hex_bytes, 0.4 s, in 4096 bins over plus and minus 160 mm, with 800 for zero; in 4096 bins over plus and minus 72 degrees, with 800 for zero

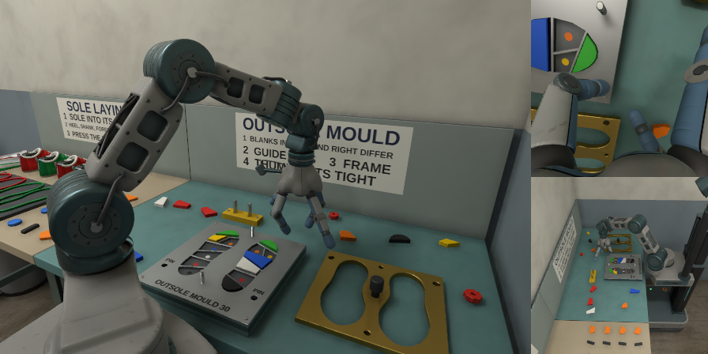R 82 380 703, 0 100 0, 88 0 48, 44, tips 0 -32 157, 123 0 139, 0 32 157, -122 0 140. Base. Camera 450, 0 34 94, 100 0 0

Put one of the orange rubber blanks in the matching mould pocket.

7A5C968218058019B8B858008008008008008008008008007F68007F1800800800
